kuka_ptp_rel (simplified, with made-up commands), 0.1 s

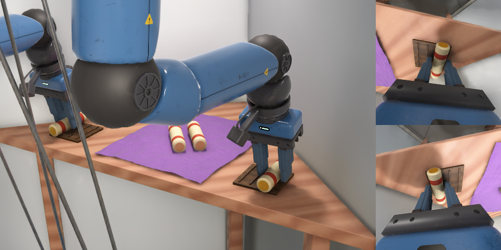R joints 4 -15 103 2 -74 -8, 393 -232 789, 24 2 -97, -5 100 0, 34. L joints 10 -17 105 2 -74 -9, 374 261 789, 24 1 -97, -4 100 0, 34. Torso joints 750. Base. Camera -399 -599 1243, 76 53 -39, 56 -83 -3

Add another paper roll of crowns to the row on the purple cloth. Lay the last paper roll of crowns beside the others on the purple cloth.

L: PTP_REL {A1 0.13, A2 0.08, A3 0.00, A4 0.03, A5 -0.08, A6 -0.13}
